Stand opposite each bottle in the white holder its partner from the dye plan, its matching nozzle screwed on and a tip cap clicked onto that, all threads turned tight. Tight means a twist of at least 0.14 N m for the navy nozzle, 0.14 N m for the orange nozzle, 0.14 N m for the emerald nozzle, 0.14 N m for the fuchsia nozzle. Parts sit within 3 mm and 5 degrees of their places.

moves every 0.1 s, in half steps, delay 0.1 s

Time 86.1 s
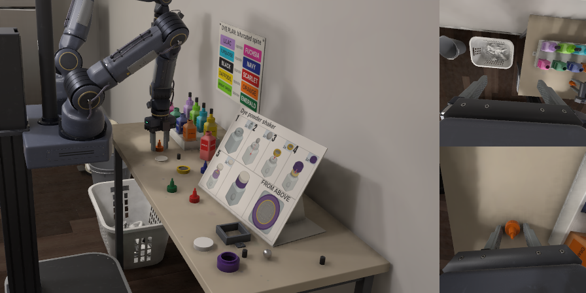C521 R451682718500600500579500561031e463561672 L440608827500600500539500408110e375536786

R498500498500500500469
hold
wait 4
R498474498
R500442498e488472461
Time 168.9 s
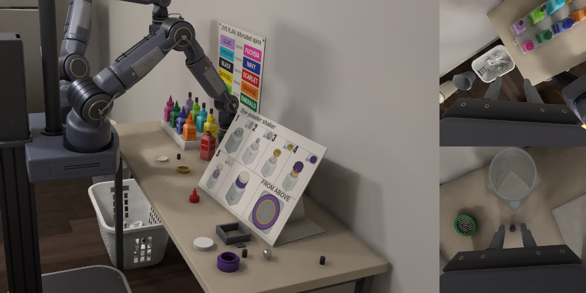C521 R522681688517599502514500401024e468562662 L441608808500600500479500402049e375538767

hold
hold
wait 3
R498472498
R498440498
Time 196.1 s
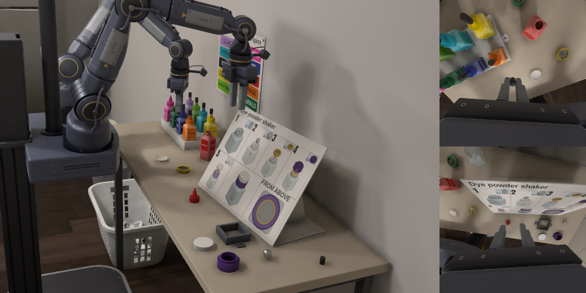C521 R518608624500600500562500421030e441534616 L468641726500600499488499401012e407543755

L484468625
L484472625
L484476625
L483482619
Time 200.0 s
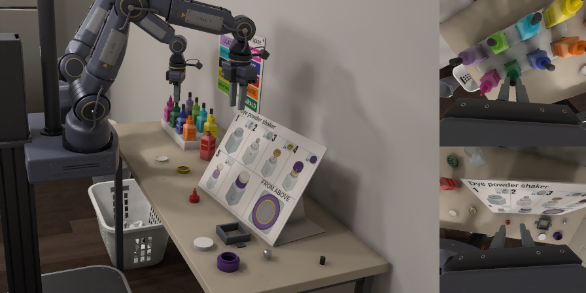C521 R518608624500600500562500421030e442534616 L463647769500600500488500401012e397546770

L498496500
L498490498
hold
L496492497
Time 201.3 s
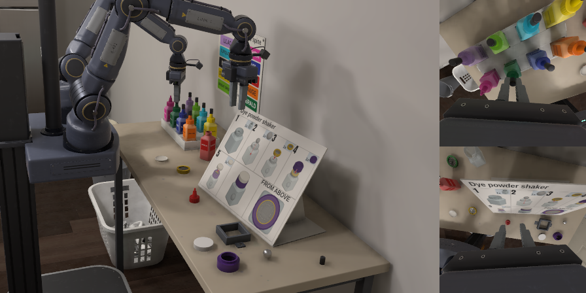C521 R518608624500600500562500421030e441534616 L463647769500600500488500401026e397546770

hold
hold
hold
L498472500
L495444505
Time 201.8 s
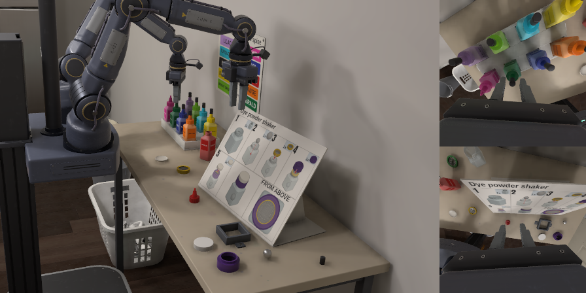C521 R518608624500600500561500421030e441534616 L463647769500600500488500401030e396546769

L482424529
L466420556
L453420580
L446426591
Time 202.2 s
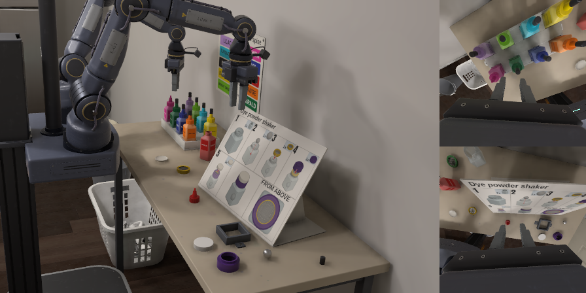C521 R518608624500600500562500421030e441534616 L458630779500600500488500401030e386541768

L444430594
L444430594
L447434587
L453440580
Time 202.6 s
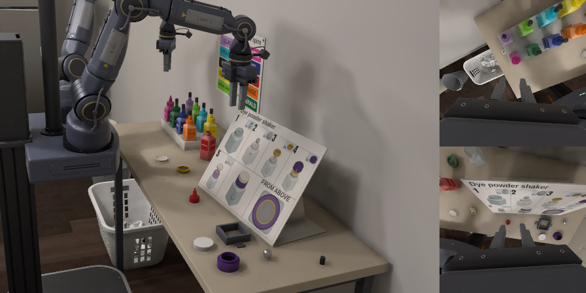C521 R518608624500600500561500421030e441534616 L446615798500600500488500401030e377538767

L463454562
L473466543
L485480523500500500500
L494492509
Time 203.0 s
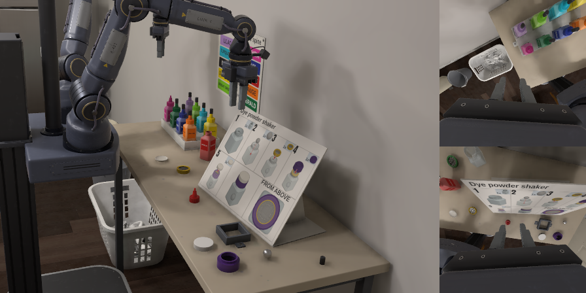C521 R518608624500600500561500421030e441534616 L441608808500600500488500401030e375538767

L498500500
hold
B500499500
B500493500
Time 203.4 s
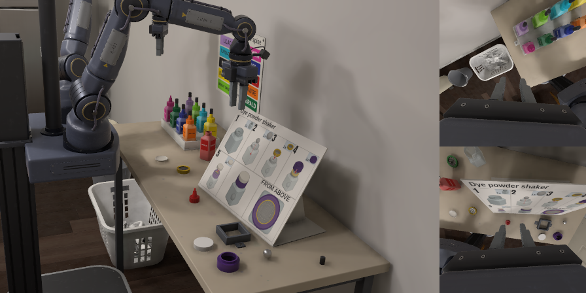C521 R518608624500600500562500421030e441534616 L441608808500600500488500401030e375538767

B500481500
B500467500
B500454500
B500444500
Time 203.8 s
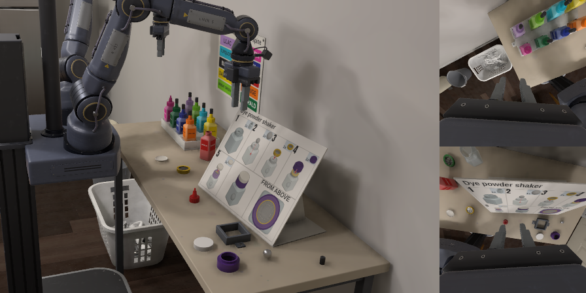C521 R522608614500600500561499421030e446534605 L445608798500600499488499401030e379538756

B500437500
B500436500
B500436500
B500441500
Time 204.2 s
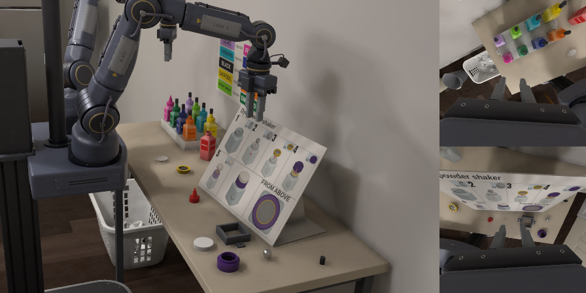C521 R533608589500600500561500421030e456534581 L456608773500600500488500401030e389538732

B500446500
B500457500
B500471500
B500485500
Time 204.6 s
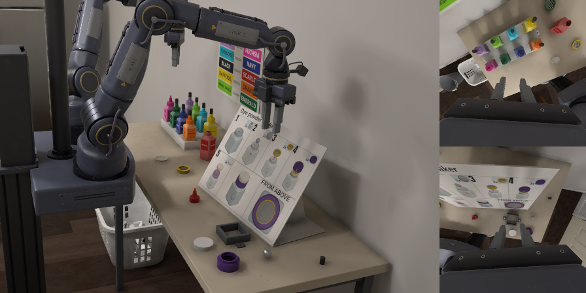C521 R541608571500600500561500421030e463534564 L463608755500600500488500401030e397538715

hold
hold
hold
hold
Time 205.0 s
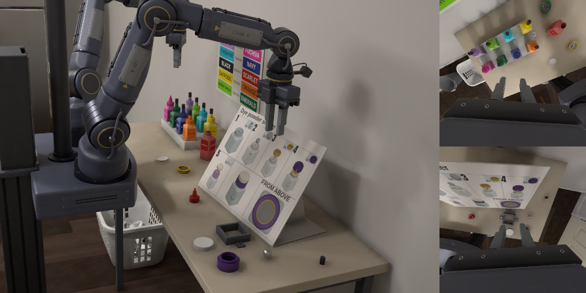C521 R540608572500600500562500421030e464534563 L463608755500600500488500401030e397538714

hold
hold
hold
R500502498500502500504
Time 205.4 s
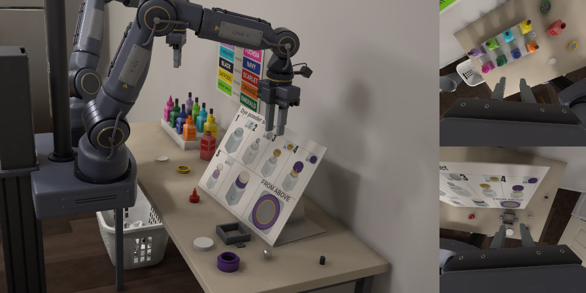C521 R541608571500600500561500421030e464534563 L463608755500600500488500401030e397538714

R511514486500508500500
R527530471500518500500
R543548452500530500500
R555562440500538500500
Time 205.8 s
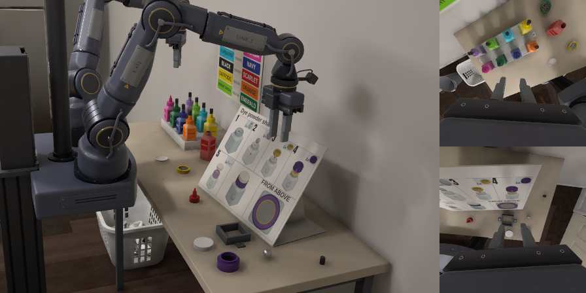C521 R546614566500600500552500414034e470537564 L463608755500600500488500401030e397538714

R563570431500544500500
R565572432500544498500
R566574430500544498500
R563576433500542498500
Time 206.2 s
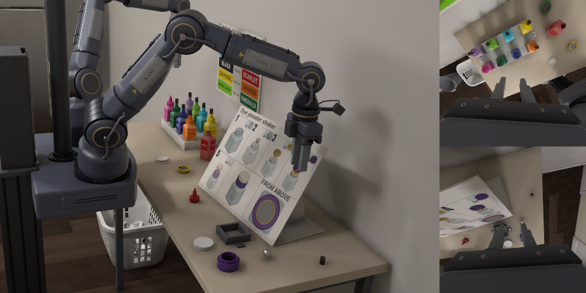C521 R560629552500600500522500403034e486548564 L463608755500600500488500401030e397538714

R561580435498542498500
R558586437498540500500
R550596447500534500500
R536602463500526498500
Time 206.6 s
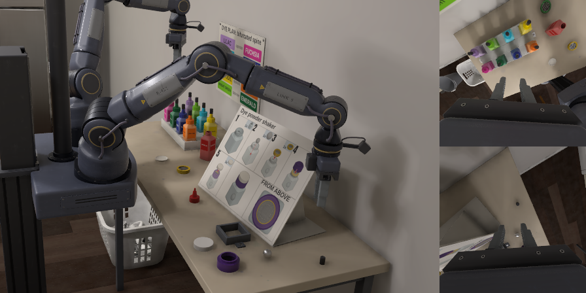C521 R573650538499600500492500400034e500567561 L463608755500600500488500401030e397538714

R521604478500516498500
R508598491
R500580498
R498554502
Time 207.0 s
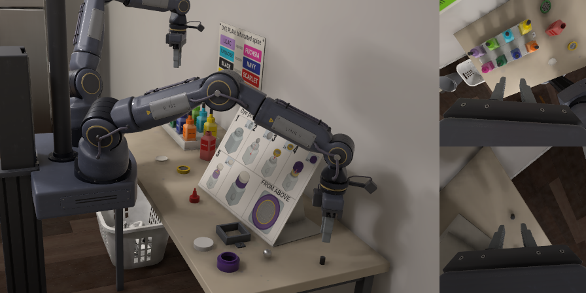C521 R575669536499600500488500401034e506580559 L463608755500600500488500401030e397538714

R498528500
hold
hold
hold
hold
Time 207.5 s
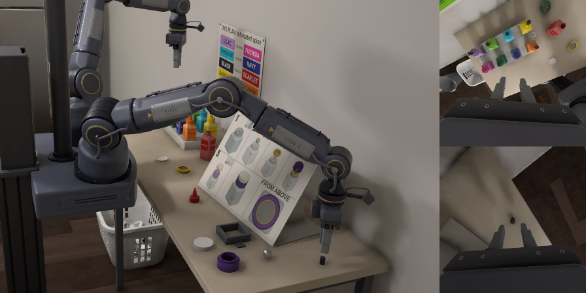C521 R575671536500600500488500401034e506582558 L463608755500600500488500401030e397538714

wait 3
R500518498
R500540498
R498550498
R498540500
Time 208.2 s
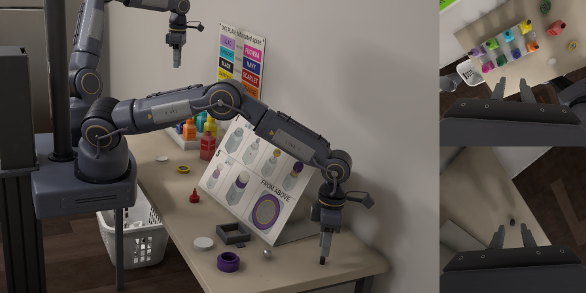C521 R575678536499600500488500401034e508586558 L463608755500600500488500401030e397538714

R498524500
hold
hold
R498498500498500498466
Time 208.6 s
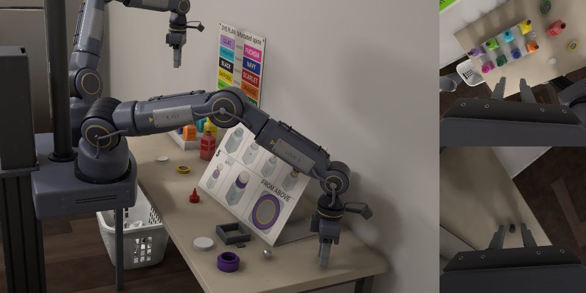C521 R575681536500600500488500401034e508588558 L463608755500600500488500401030e397538714

hold
R498498500500500500500
hold
hold
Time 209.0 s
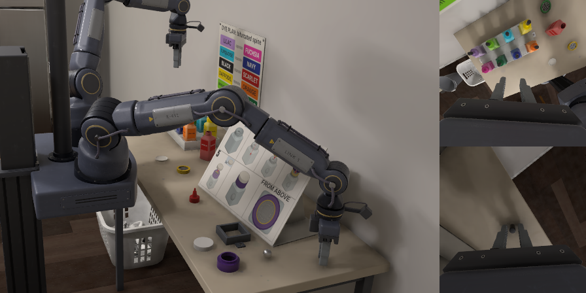C521 R575681536500600500488500401013e508588558 L463608755500600500488500401030e397538714

hold
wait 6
R496470501
R496438501
R498398500
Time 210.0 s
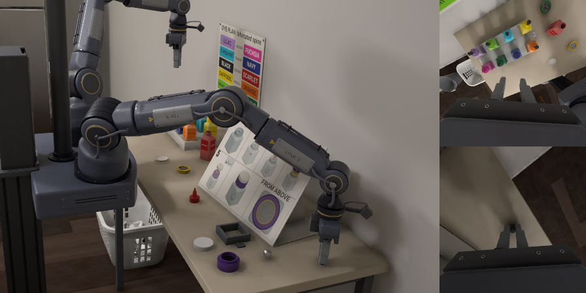C521 R575676536500600500488500401012e507584558 L463608755500600500488500401030e397538714

R498378502
R493368513500494500500
R486366526500486500500
R474374548500476500500
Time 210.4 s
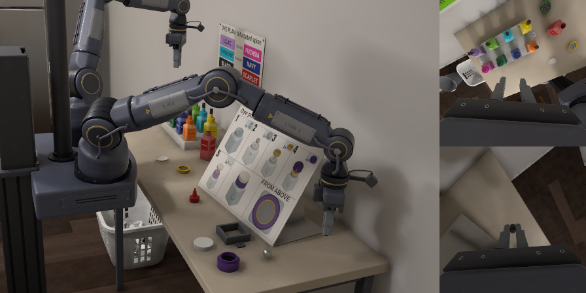C521 R575653538501600500491500400012e501569560 L463608755500600500488500401030e397538714

R464384564500466500500
R457394577500460502500
R456398585500456502500
R452414592500452502500
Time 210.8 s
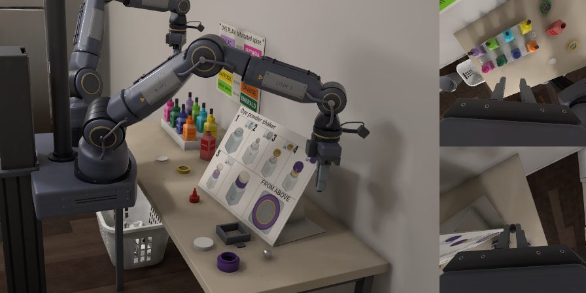C521 R568630551501600499515499401012e490553565 L463608755500600500488500401030e397538714

R446430601500446500500
R440448610502442500500e444448525
R439458616502440500500
R438466620500436502500
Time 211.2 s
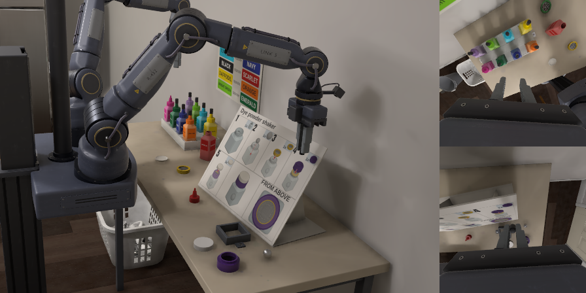C521 R556616573501600500552500415012e478541570 L463608755500600500488500401030e397538714

R439472618500436502500
R436478620500436500500
R437482618502438500500
R439482618502438500500
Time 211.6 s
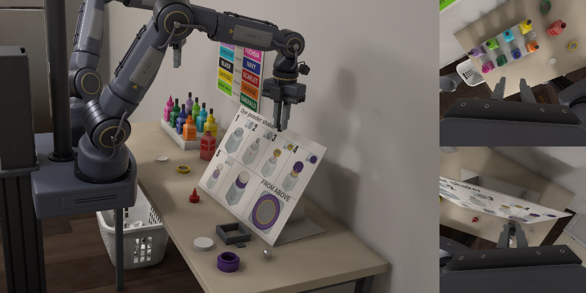C521 R542610601501600500587499451012e470536573 L463608755500600500488500401030e397538714

R442482613500440500500
R453486590500452500500
R465490562500466500500
R481496533502482502500
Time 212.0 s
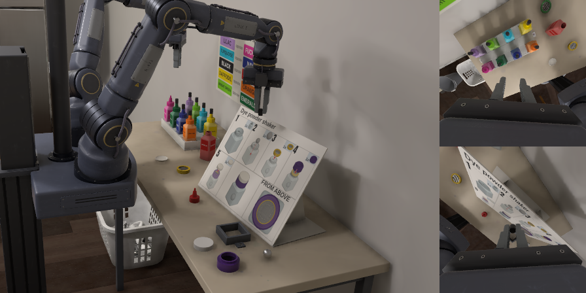C521 R533608619501600500598499483012e468535577 L463608755500600500488500401030e397538714

hold
hold
R498498498
hold
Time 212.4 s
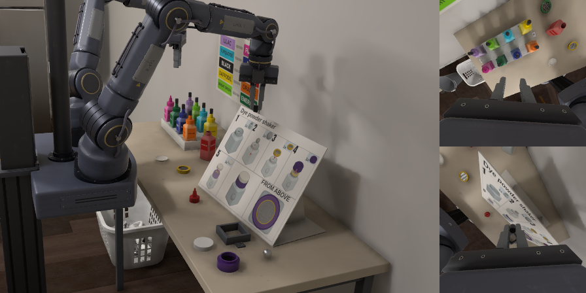C521 R532608622500600500599500488012e469535577 L463608755500600500488500401030e397538714

hold
R499498496
hold
hold
hold
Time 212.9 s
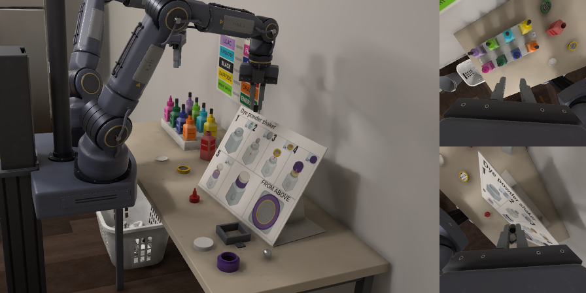C521 R532607622500600500599500487012e469535577 L463608755500600500488500401030e397538714

hold
B500506500
B500515500
B500527500
B500537500
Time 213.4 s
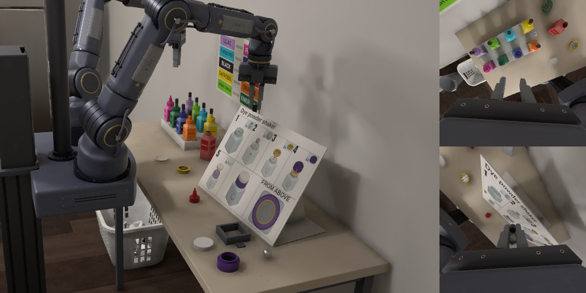C521 R529608628500600501599500487012e467535582 L461608761500600500488500401030e395538719

B500547500
B500556500
B500561500
B500566500
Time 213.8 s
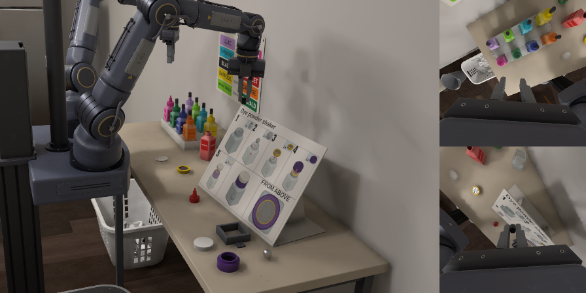C521 R521607647500600500599500487012e458535602 L453608780500600500488500401030e386538739

B500569500
B500572500
B500571500
B500565500
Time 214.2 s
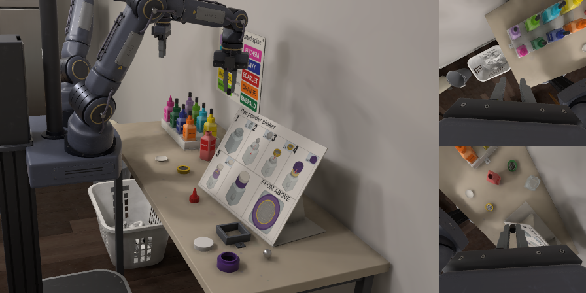C521 R508607677500600500599500487012e447535629 L440608811500600499488499401030e375538766

B500562500
B500556500
B500547501
B500537501
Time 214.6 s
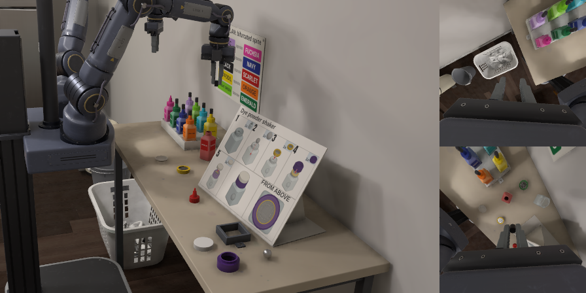C521 R500607698500600500599500488012e438535650 L431608831500600499488499401030e366538787

B500528500
B500516499
hold
hold
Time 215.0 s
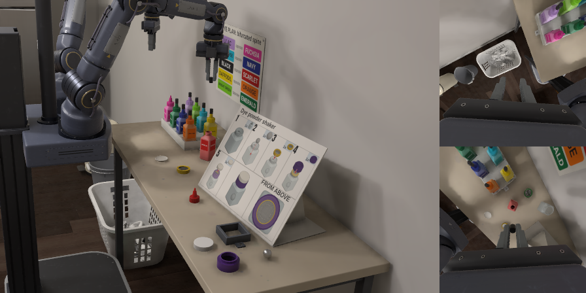C521 R498607702500600500599500487012e434535657 L429608836500600499488499401030e363538795

hold
hold
hold
hold
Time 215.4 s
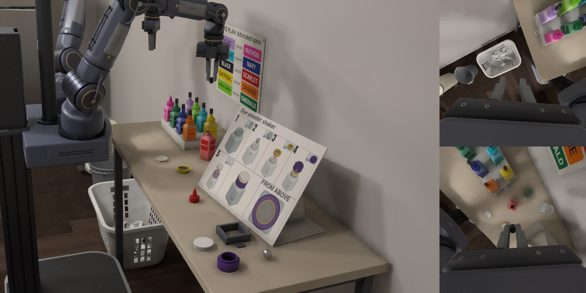C521 R498607702500600500599500487012e434535657 L429608836500600500488500401030e363538795

hold
hold
R488506520500488500500
R474514548500474500500
R459522577500460500500
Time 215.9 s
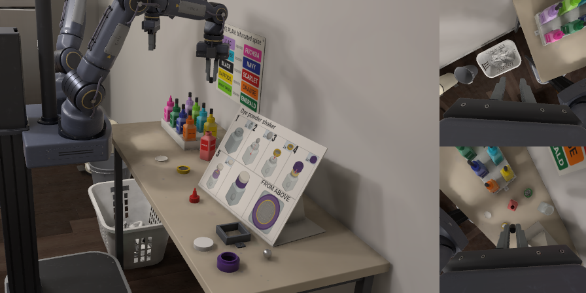C521 R495609707500600500600500496012e435535659 L429608835500600500488500401030e363538795

R450528594500450500500
R443532605500444500500
R443532607500442498500
R442534611502440500500
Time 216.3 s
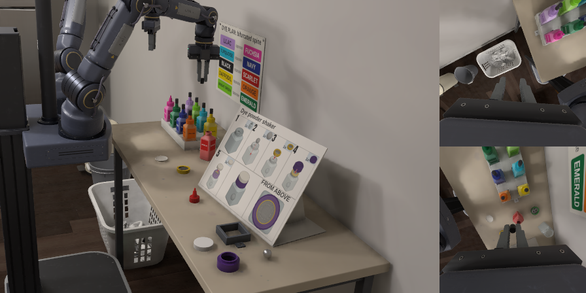C521 R486614725500600500596500528012e437538668 L429608836500600500488500401030e363538795

R442532611502440500500
R445532607502442500500
R443532609500442500500
R443534609500442500500
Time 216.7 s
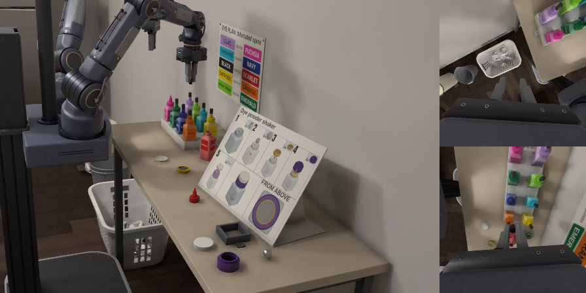C521 R475621748500600500575500566012e440543683 L429608836500600500488500401030e363538795

R443532607502442498500
R443532607502442498500
R443532607502442500500
R448532602502446500500
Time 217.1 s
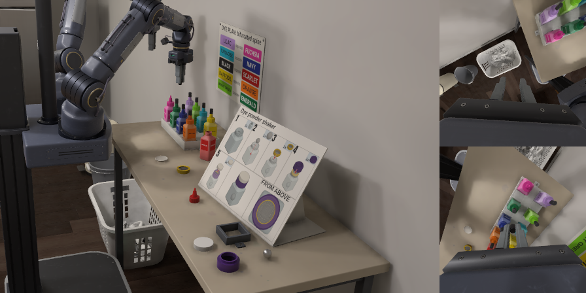C521 R463628771500600500542500591012e441553700 L429608836500600500488500401030e363538795

R455532589502452500500
R469538559502468500500
R485540525500484500500
R495526505
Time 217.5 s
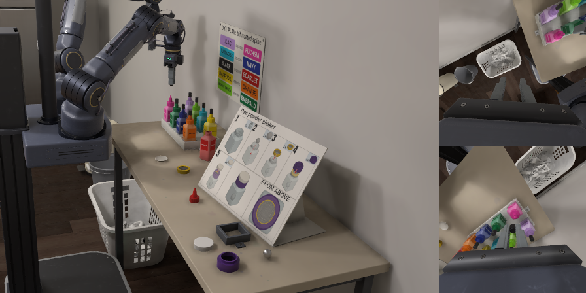C521 R455637788500600500513500599012e439563712 L429608836500600500488500401030e363538795

hold
hold
R499498496
R499500496
R498510498
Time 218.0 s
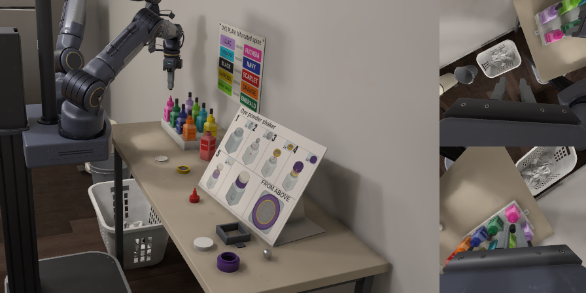C521 R455639788500600500513500599012e439563713 L429608836500600500488500401030e363538795

R498522498500500498500
R500524498
R500520498
R501518496502500500500
